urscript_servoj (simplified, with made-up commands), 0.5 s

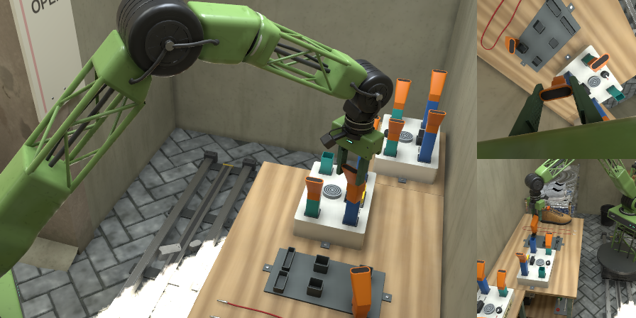R joints 7 38 80 0 61 -21, 944 -104 270, 0 0 -100, -25 97 0, 45. Torso joints 563. Base. Camera 239 -874 1049, 38 72 -58, 89 -46 1
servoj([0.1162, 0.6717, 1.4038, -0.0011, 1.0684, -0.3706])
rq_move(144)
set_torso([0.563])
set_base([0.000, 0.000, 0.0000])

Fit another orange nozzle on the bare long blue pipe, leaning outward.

servoj([0.0810, 0.7349, 1.2528, 0.0053, 1.1552, -0.8340])
rq_move(167)
set_base([0.000, 0.000, -0.0002])
